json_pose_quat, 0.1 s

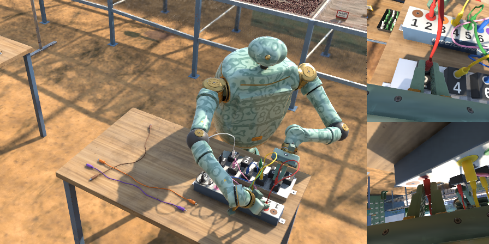R 607 -214 76, -14 76 -64, -98 -18 0, 12. L 493 -90 76, 50 -59 -64, -76 -65 -1, 11. Base. Camera 1546 -949 1341, -74 29 -61, 34 94 4
{"right": {"position": [0.607, -0.214, 0.076], "rotation": [0.274, -0.696, 0.578, 0.326], "gripper": 0.012}, "left": {"position": [0.493, -0.090, 0.076], "rotation": [0.176, 0.820, -0.382, 0.389], "gripper": 0.011}, "base": [0.000, 0.000, 0.000]}

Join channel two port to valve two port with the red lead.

{"right": {"position": [0.607, -0.214, 0.063], "rotation": [0.270, -0.697, 0.580, 0.325], "gripper": 0.000}, "left": {"position": [0.494, -0.090, 0.063], "rotation": [0.176, 0.823, -0.383, 0.380], "gripper": 0.000}}
